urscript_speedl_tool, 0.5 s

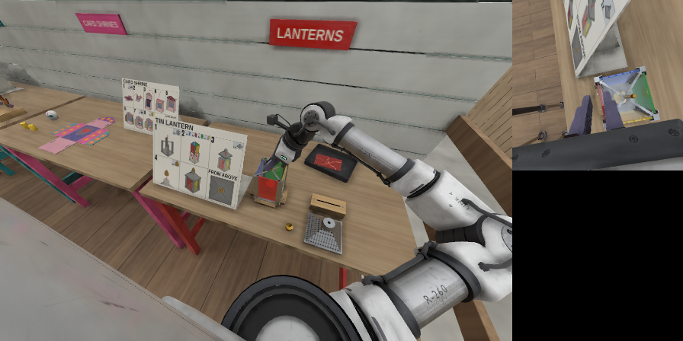R 43 394 418, -47 87 17, 33 0 94, 18. Base. Camera 1406, 0 71 70, 100 0 0

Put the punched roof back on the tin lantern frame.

speedl(in_tool([-0.107, -0.048, -0.146, 0.00, -0.36, 0.00]), a=5)
rq_move(123)
set_base([0.000, 0.000, 0.000])
